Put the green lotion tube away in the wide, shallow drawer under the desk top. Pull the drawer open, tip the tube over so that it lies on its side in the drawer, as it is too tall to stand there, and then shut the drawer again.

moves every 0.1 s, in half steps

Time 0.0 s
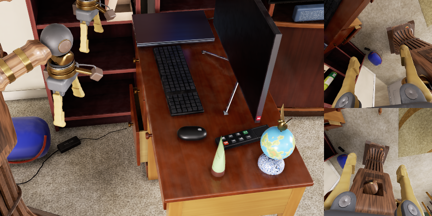C544 R439696446500600500471500404100e377657403 L443699528499600500472500404100e373641495

R494500500 L496500501500500500460
L498504499498500499500
L503512499494498498500
L509528497488494498500
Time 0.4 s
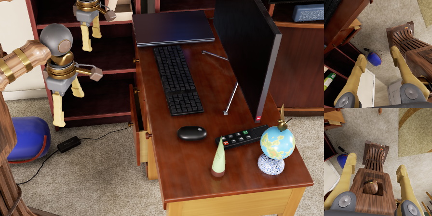C544 R439696446500600500471500404100e377657403 L443701528499600498472498404060e373641495

L518546495482492496500
L528570492474488496500
L535588490466484493500
L542602488460482493500e586516559
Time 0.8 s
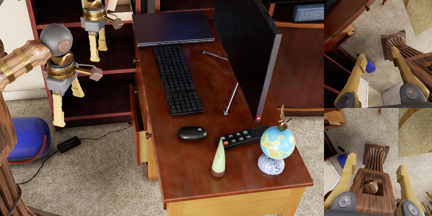C544 R439696446500600500471500404100e377657403 L449713526502598482479483404060e378641501

L546608487458480493500e594522568
L546612487456480492500e599530576
L546612487457480490500
L546612487457480490500
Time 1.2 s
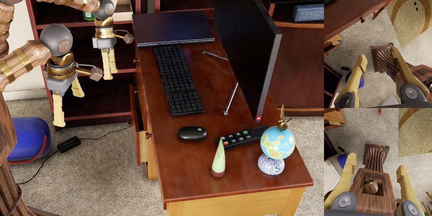C544 R439696446500600500471500404100e377657403 L457733524509590458489459410060e390643514

L546610487457480490500
L544608489457480490500e599570605
L540602492457478490500
L533596494459476489500
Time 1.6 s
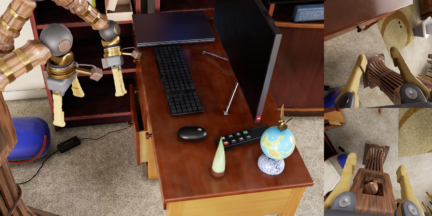C544 R439696446500600500471500404100e377657403 L465751521519576438497437422060e403651534

L528588497459474489500
L520580498462474488500e553598603
L513574500462474488500e543602600
L508570501463472486500e535608595
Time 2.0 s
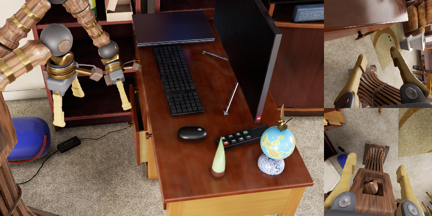C544 R439696446500600500471500404100e377657403 L469766521534558426503421439060e410665553

L506568500463472486500
L506568502463472486500
L505566504462472488500
R496500499 L507564504462472488500
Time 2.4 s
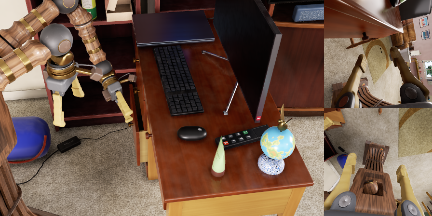C544 R439696446500600500471500404100e377657403 L471778520551537422505409460060e412685571

L510562503464472488500
L517556499468474488500
L525548493474478490500
L531538487480484491500
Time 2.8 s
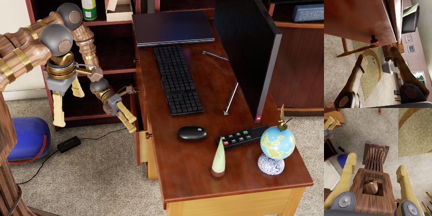C544 R439696446500600500471500404100e377657403 L475788520564519425504402478060e412705578

L535526482487490496500
L531516481492494498500
L526506483
L516502490
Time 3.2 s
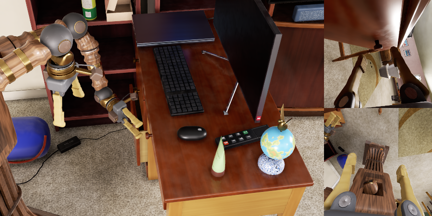C544 R439696446500600500471500404100e377657403 L480792517567514427503401483060e417713574

R496500501 L508498496
hold
L498496499
hold
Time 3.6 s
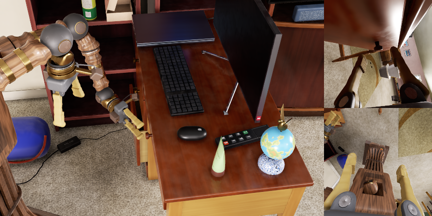C544 R439696446500600500471500404100e377657403 L481792516567514427503401483060e417713573

hold
hold
hold
L495496503
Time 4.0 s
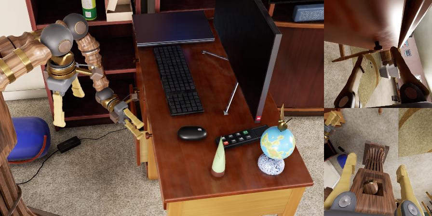C544 R439696446500600500471500404100e377657403 L481792516567515427503402483060e417713573

L495494503
hold
hold
hold
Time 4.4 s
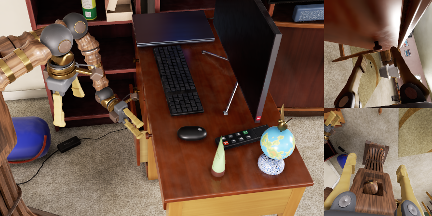C544 R439696446500600500471500404100e377657403 L481791516567515427503402483060e417713574

L501498498
L506498494
L516500484
L524500478
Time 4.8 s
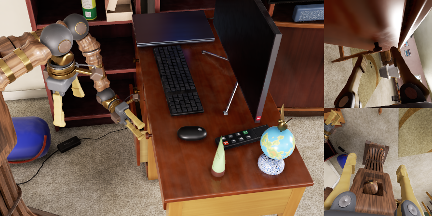C544 R439696446500600500471500404100e377657403 L483791515567514427503401483060e418713572

L529502474
L530502472e535516450
L524500476e532516453
L516500484
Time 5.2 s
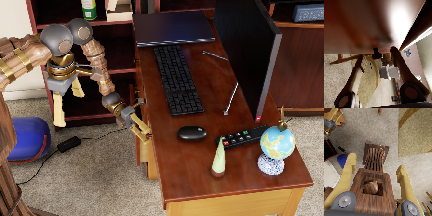C544 R439696446500600500471500404100e377657403 L488792510567514427503401483060e422714567

L506498494
hold
hold
L497498501501502498460
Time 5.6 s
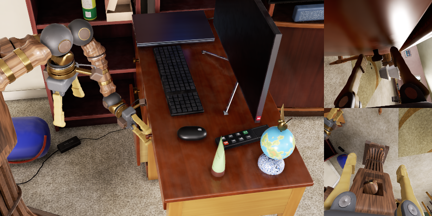C544 R439696446500600500471500404100e377657403 L489792509567514427503401483060e422714566

L497498501500502500460
L497498501500502500460
L496496501500500500460
L496496501500500500473
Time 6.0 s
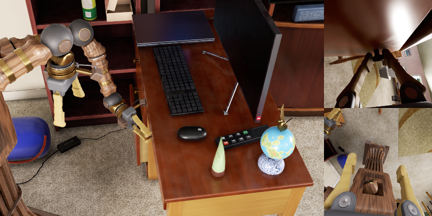C544 R439696446500600500471500404100e377657403 L489792510566515426503402483022e423714566

hold
hold
hold
L490494499
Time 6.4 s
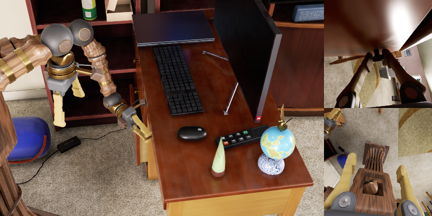C544 R439696446500600500471500404100e377657403 L489792510566515426503402483022e423714566

L484494499
L468494496
L449494494
L425494491
